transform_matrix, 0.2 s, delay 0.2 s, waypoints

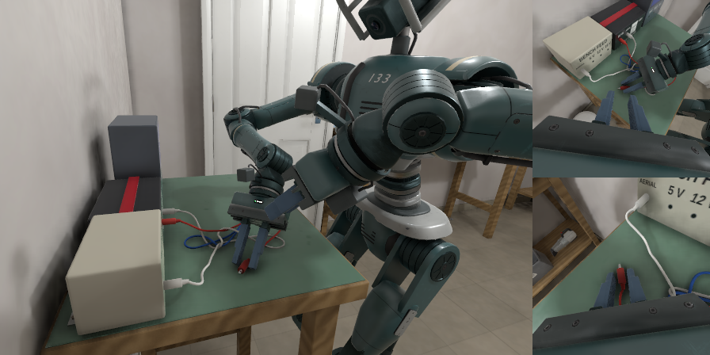R 434 165 916, 43 55 -71, 79 -61 0, 22. L 410 260 1064, 35 -61 -71, -87 -48 -2, 26. Base. Camera 559 601 1238, -32 -89 -33, -95 32 5
right matrix: 0.432 0.791 0.433 0.434 0.563 -0.612 0.555 0.165 0.704 0.004 -0.710 0.916; gripper: 0.022
left matrix: 0.332 -0.874 0.354 0.410 -0.625 -0.485 -0.612 0.260 0.707 -0.018 -0.707 1.064; gripper: 0.026
base: 0.000 0.000 0.000

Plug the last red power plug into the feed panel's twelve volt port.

right matrix: 0.437 0.786 0.438 0.434 0.559 -0.619 0.552 0.165 0.705 0.003 -0.709 0.915
left matrix: 0.332 -0.874 0.354 0.409 -0.625 -0.485 -0.612 0.260 0.707 -0.018 -0.707 1.064
